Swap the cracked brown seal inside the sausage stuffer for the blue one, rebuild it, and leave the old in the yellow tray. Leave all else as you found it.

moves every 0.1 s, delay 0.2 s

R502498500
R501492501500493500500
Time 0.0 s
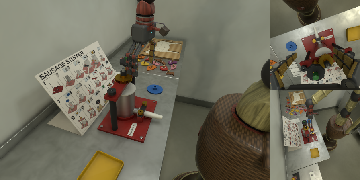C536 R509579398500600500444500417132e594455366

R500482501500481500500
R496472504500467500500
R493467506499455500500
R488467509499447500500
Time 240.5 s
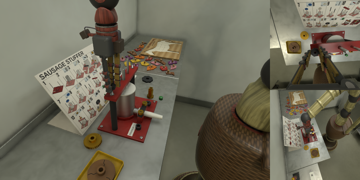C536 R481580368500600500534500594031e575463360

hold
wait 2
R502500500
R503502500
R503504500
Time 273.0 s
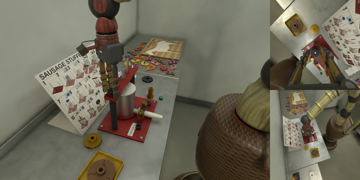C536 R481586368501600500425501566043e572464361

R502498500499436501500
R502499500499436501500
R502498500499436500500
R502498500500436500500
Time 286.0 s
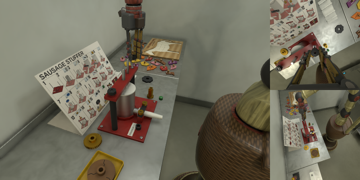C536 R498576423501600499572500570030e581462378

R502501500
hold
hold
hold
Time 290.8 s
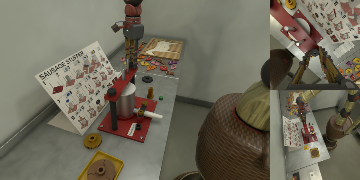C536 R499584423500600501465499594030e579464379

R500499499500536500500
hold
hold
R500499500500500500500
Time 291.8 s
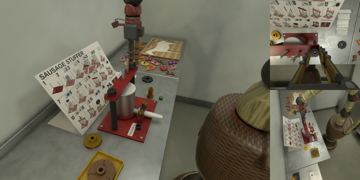C536 R499585423500600500528500596030e579464379

R502498500500500500500
hold
hold
hold
R502498500500500500513
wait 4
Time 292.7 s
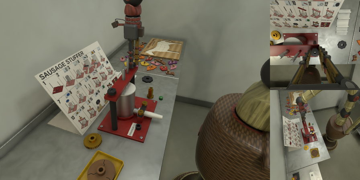C536 R499585423500600500528500596030e579464379

hold
hold
hold
R501499500500494500500
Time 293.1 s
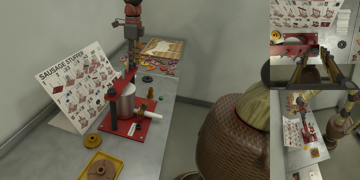C536 R499584423500600500528500596043e579464379

R501499500499474500500
R500499500499454500500
R501498501499442500500
R501498500500438500500
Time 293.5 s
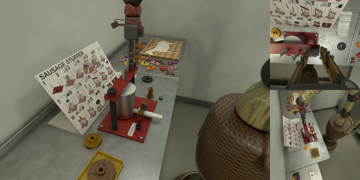C536 R499585423501600500515500599043e579464379

R502498500500437500500
R502499500499436500500
R502499501499436500500
R501498501499436500500
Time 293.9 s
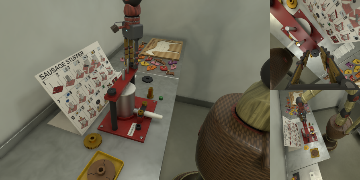C536 R498585423501600501428500569043e579464379

R501498500500436501500
R502498500499436501500
R502499500499436500500
R502498501500436500500
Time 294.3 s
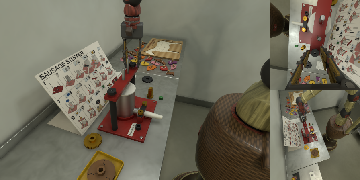C536 R498585423500600501401500486043e579464379

R501499500500436500500
R502498500500436500500
R502498500500436500500
R501498501499436500500
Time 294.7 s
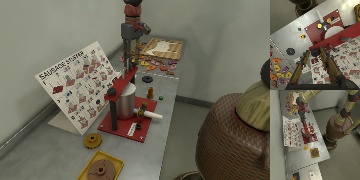C536 R498585423500600501449501414043e579464379

R501499500499436500500
R501499500499436500500
R502499500500436501500
R502498500500436501500
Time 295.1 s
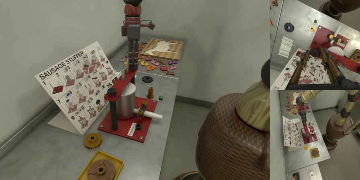C536 R498585423500600500525500403043e579464379

R502498500500436500500
R501498500500436500500
R501499500499437500500
R501499501499437500500
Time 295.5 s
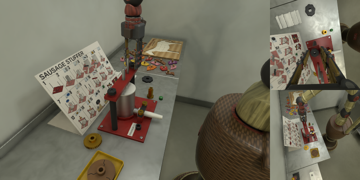C536 R499584423500600500595500470043e579464379

R502498501500436500500
R502498500500438501500
R502498499499458501500
R502498500
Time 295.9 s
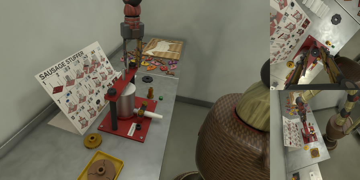C536 R498585423501600500583499555043e579464379

R502498501500497500500
hold
hold
hold
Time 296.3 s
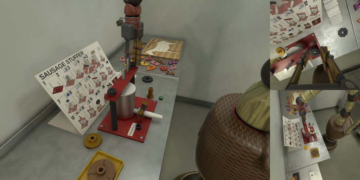C536 R499585423500600500566500575043e579464379

hold
R502498500
hold
hold
hold
R502498500500500500479
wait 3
R501499500
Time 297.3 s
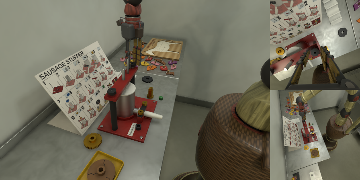C536 R499584423500600500567500575042e579464379

hold
hold
hold
hold
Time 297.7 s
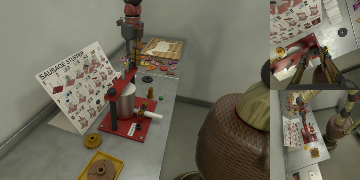C536 R499584423500600500567500575032e579464379

hold
R502499500500510500500
R502499500500530500500
R502499500501547500500
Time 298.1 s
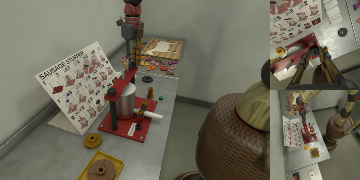C536 R499584423500600500570500572031e579464379

R502499501501555500500
R502499501500556500500
R502499501500555499500
R503499501500555499500
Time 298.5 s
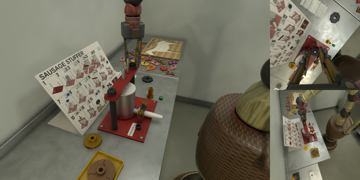C536 R498584422500600500600500509031e579464379

R503499501501556499500
R504499500500556499500
R504499500500555499500
R504499500500555499500
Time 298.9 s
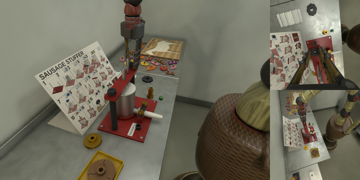C536 R498584423500600500583500444031e579464379

R505499500500556499500
R505499499500556499500
R505499499500555499500
R504499499499555499500
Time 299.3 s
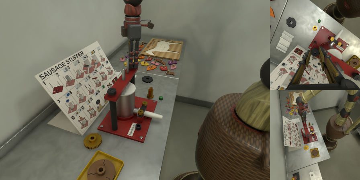C536 R498584423499600500520501402031e580463379

R504499498499556499500
R504499498499556499500
R504499498499555499500
R504499498499555499500
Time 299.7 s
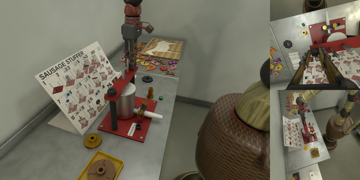C536 R498585423499600501445500416031e580463379

R503499498499556499500
R503499497499556499500
R503499497500555500500
R503499497500555500500
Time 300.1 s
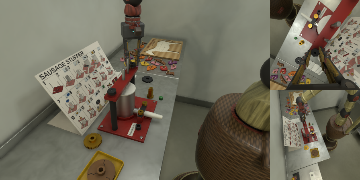C536 R498585423500600500402500479031e579464379

R502499498500555500500
R502499498499556500500
R502499498499556500500
R502499498500556500500
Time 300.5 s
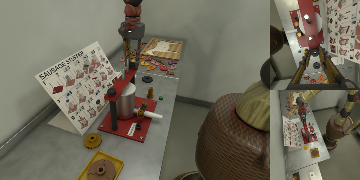C536 R499585423500600500421500561031e579464379

R501499498500555500500
R501499499500555500500
R501499499500555500500
R502499499500546500500
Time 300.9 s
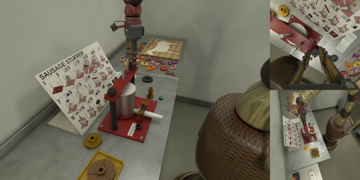C536 R499585423500600500487500599031e579464379

R502499499500526500500
hold
hold
hold
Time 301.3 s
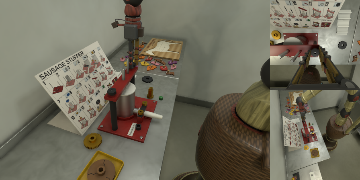C536 R499585423500600500529500596031e579464379

R502498500500499500512
hold
hold
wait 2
R501498500500500500500
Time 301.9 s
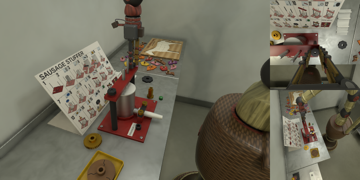C536 R499585423500600500528500596037e579464379

R501499500500489500500
R501499500500465500500
R501499500499445500500
R502498500499437500500
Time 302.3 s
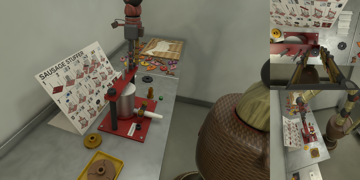C536 R499585423500600500509500600043e579464379

R502498501499436501500
R502498501500436501500
R502498500500436500500
R501499500500436500500
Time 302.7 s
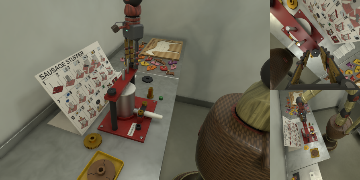C536 R499585423500600500436500577043e579464379

R501499500499436500500
R502499501499436500500
R502498501499436500500
R502498500499436501500
